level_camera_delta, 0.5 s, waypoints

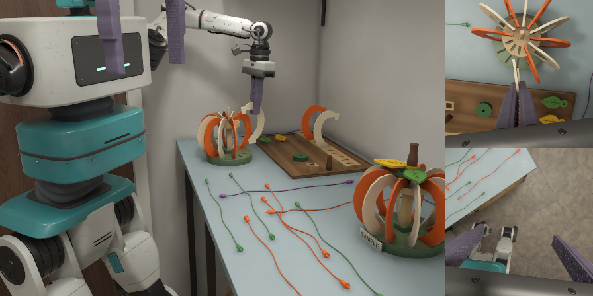R -106 54 591, 0 100 0, -47 0 -88, 128. L 104 298 1345, -8 100 -2, -47 -2 88, 3. Base. Camera 459, -1 30 95, 100 2 0

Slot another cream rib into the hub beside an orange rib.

R500500500 L484505495497532503497 B500500500
